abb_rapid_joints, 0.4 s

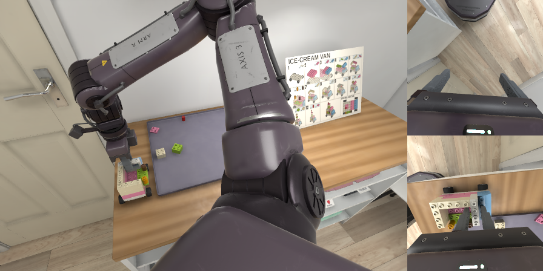R joints -39 136 29 110 -59 25 -80, 463 -294 89, 0 0 -100, 70 -71 0, 24. L joints 121 21 -115 93 -76 28 159, 504 90 140, 0 0 -100, 0 100 0, 110. Torso joints 629. Base. Head -63 43. Camera 94 -75 545, 33 -65 -69, -89 -45 0
T_ROB_R: MoveAbsJ [-39.1,136.5,29.1,110.1,-59.1,25.2,-80.0], vmax, fine, tool0;
T_ROB_R: g_MoveTo 24.3;
T_ROB_L: MoveAbsJ [120.9,21.3,-114.8,92.8,-75.9,27.8,158.7], vmax, fine, tool0;
T_ROB_L: g_MoveTo 110.0;
Set_torso [628.5];
Set_base [0.0,0.0,0.0];
Set_head [-62.9,43.1];

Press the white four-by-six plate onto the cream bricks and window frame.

T_ROB_R: MoveAbsJ [-31.1,131.0,26.5,113.1,-64.7,26.5,-85.3], vmax, fine, tool0;
T_ROB_R: g_MoveTo 64.3;
T_ROB_L: MoveAbsJ [120.9,21.3,-114.8,93.0,-75.9,27.7,158.9], vmax, fine, tool0;
Set_base [-0.1,0.0,0.0];
